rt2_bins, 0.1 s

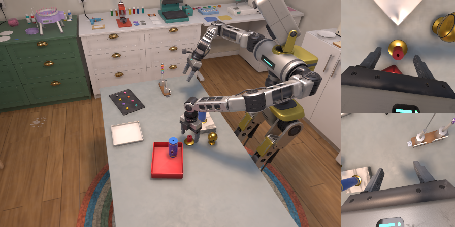R 441 -280 984, 43 -2 -90, -5 -100 0, 76. L 543 88 846, 0 0 -100, -47 88 0, 82. Base. Camera 906 974 1787, -21 -74 -64, -96 28 0

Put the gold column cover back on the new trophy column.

0 128 128 128 128 128 128 78 128 128 121 128 128 128 64 128 128 128
